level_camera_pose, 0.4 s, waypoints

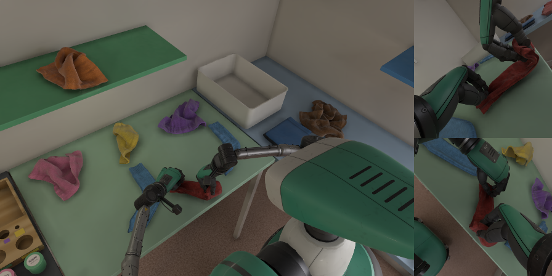R 99 972 650, 28 94 -18, -79 34 52, 1, tips 15 37 126, 22 54 127, 4 53 126, -12 47 122, -28 49 109. L -19 996 700, 24 86 44, -39 50 -77, 0, tips 15 -41 123, 21 -54 125, 4 -53 125, -13 -49 122, -28 -51 109. Base. Camera 1015, 6 72 69, 100 -9 0
R525743413528594482421534552001t500500500i500500500m500500500r500500500l500500500 L495749425524586544461550423000t500500500i500500500m500500500r500500500l500500500 B500500500

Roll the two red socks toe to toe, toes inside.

R521744415544587478422549539000t502521493i499487495m500494497 Lt500503500i500501500
